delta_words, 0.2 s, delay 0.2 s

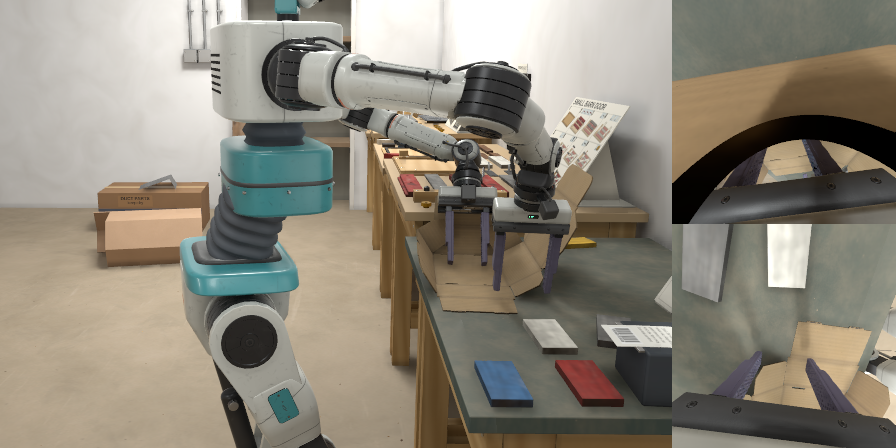R 347 409 1241, 1 97 24, -99 -1 11, 80. L 287 426 1463, -7 79 -61, 99 0 -11, 60. Base. Camera 1225, 0 23 97, 100 0 0

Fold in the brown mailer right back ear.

R left 12 down 8 away 24 tipaway 2 tipright 1 L left 1 down 13 tipaway 1 open 1 B500500500
